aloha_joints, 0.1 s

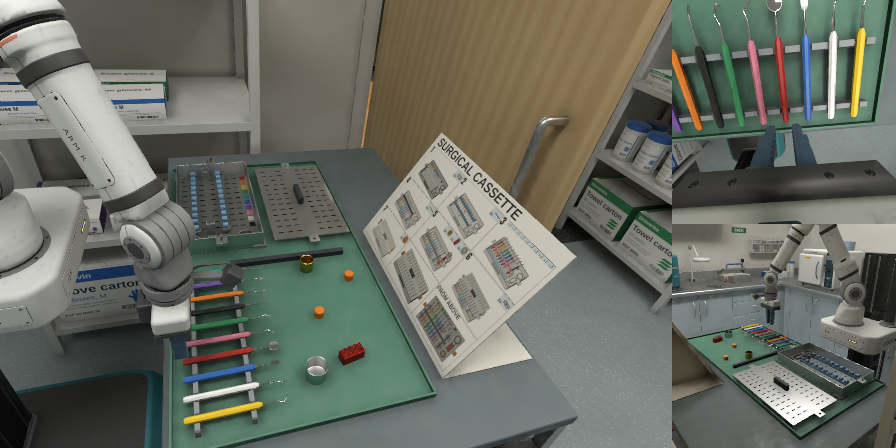R joints 41 24 127 0 30 -41, 372 -268 67, 0 0 -100, 0 -100 0, 20. Torso joints 533. Base. Camera 436 -720 640, 29 75 -60, 95 -29 10
[0.710, 0.414, 2.212, 0.002, 0.517, -0.707, 0.18, 0.533, 0.000, 0.000, 0.000]

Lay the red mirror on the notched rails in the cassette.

[0.713, 0.433, 2.208, -0.008, 0.497, -0.709, 0.18, 0.533, 0.000, 0.000, 0.000]
